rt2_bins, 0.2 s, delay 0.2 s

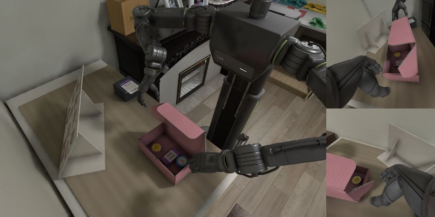R 442 -162 209, -10 40 -91, 95 -24 -21, 52, tips 13 7 105, 18 72 105, 3 72 105, -10 72 102, -23 74 92. L 502 184 201, -18 -11 -98, -57 82 1, 45, tips 12 -11 104, 18 -68 105, 4 -69 105, -11 -69 102, -23 -71 91. Base. Camera 828 316 824, -47 -49 -73, -74 68 2

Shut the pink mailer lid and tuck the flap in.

0 126 130 128 130 129 120 80 128 128 128 128 128 128 128 128 128 128 128 128 128 129 128 123 127 129 126 134 156 112 128 128 128 128 128 128 128 128 128 128 128 128 128 128 128 128 128 128
